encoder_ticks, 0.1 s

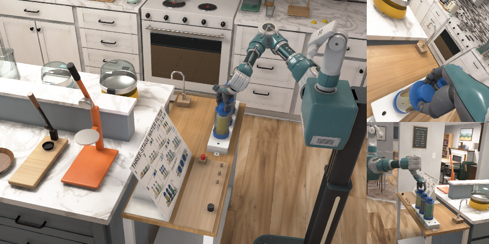R joints 112 55 -119 131 67 -101 135, 433 -235 1077, -1 0 -100, 47 -88 0, 41, tips 15 19 125, 24 75 126, 6 75 126, -10 42 56, -22 41 51. Torso joints 789. Base. Camera 416 1377 2185, 10 -79 -60, -99 -14 2
3326,2679,697,3542,2810,901,3584,41,15,19,125,24,75,126,6,75,126,-10,42,56,-22,41,51,789,0,0,2048

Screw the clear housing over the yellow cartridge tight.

3352,2801,669,3613,2670,1052,3272,46,15,16,124,24,78,126,6,79,126,-10,40,61,-22,40,54,790,0,0,2048
